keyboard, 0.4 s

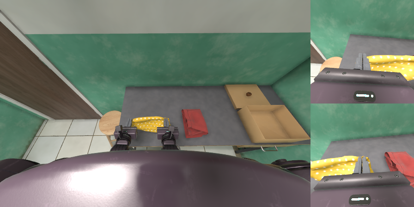R 65 589 243, 0 43 90, 100 0 0, 2. L -153 587 243, 0 43 90, 100 0 0, 1. Base. Head 0 58. Camera 772, 0 85 53, 100 0 0

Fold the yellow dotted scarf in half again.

R> d1 f14 w36 k1 x2 L> a1 f15 w35 k1 x1
